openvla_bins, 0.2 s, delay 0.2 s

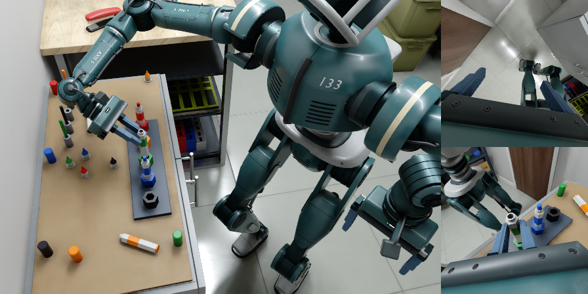R -218 -26 1058, 80 55 24, -32 72 -61, 22. L 288 182 727, -4 64 77, -71 -56 43, 110. Base. Camera 939, 4 -64 -77

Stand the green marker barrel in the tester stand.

128 130 131 128 128 128 0 128 128 128 128 128 128 255 128 128 128
